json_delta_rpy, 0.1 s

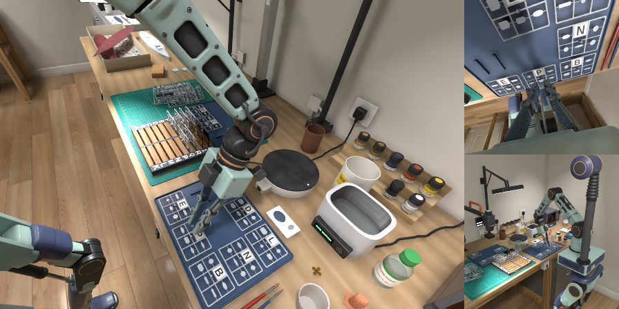R 440 -156 852, -44 -1 -90, 0 -100 0, 14. Base. Camera 335 -426 1338, 42 60 -68, 85 -52 6

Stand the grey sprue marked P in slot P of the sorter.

{"arm": {"position": {"x": -4.7, "y": -0.1, "z": -6.2}, "rotation": {"roll": 0.2, "pitch": 0.3, "yaw": 0.0}}}
